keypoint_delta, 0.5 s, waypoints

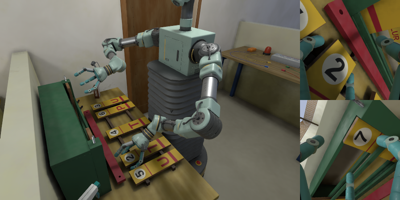R -386 469 893, -82 26 -50, 22 97 14, 103, tips 0 -59 147, 52 30 146, -51 30 147. L -124 714 571, -70 57 -43, -49 -82 -30, 102, tips 0 59 147, 51 -30 147, -51 -29 146. Base. Camera 764, 0 55 84, 100 0 0

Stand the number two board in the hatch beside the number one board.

R502498501499509502502499501t500500500i500500500m500500500 L500500500509516505490484494t500501500i482511500m518510500 B500500500
